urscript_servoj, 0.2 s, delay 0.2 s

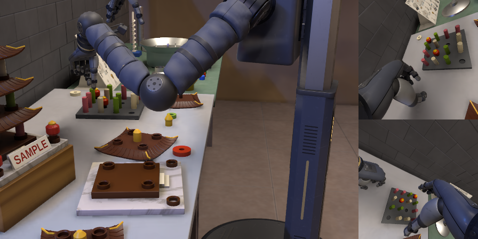R joints 103 4 -83 95 -113 97 -92, 500 96 337, 0 0 -100, 100 0 0, 96, tips 15 -12 123, 21 106 124, 4 106 125, -13 107 122, -28 104 102. L joints 34 41 -20 103 62 -84 -10, 548 245 158, -4 -2 -100, -78 63 1, 18, tips 15 -23 124, 15 -69 125, 6 -44 75, -10 -40 66, -21 -39 60. Torso joints 673. Base. Camera -232 1452 540, 35 -87 -34, -93 -37 0
servoj([1.8060, 0.0668, -1.4498, 1.6595, -1.9741, 1.6910, -1.5985]) # right
rq_move(0) # right
set_thumb([0.015, -0.012, 0.123]) # right
set_index([0.021, 0.106, 0.124]) # right
set_middle([0.004, 0.106, 0.125]) # right
set_ring([-0.013, 0.107, 0.122]) # right
set_little([-0.028, 0.104, 0.102]) # right
servoj([0.6000, 0.7185, -0.3411, 1.7978, 1.0882, -1.4578, -0.1710]) # left
rq_move(206) # left
set_thumb([0.015, -0.023, 0.124]) # left
set_index([0.015, -0.069, 0.125]) # left
set_middle([0.006, -0.044, 0.075]) # left
set_ring([-0.010, -0.040, 0.066]) # left
set_little([-0.021, -0.039, 0.060]) # left
set_torso([0.673])
set_base([0.000, 0.000, 0.0000])

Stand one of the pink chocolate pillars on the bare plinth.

servoj([0.7671, 0.5072, -0.4954, 1.4883, 1.0640, -1.3975, -0.3833]) # left
set_index([0.015, -0.070, 0.125]) # left
set_ring([-0.010, -0.040, 0.065]) # left
set_little([-0.021, -0.038, 0.060]) # left
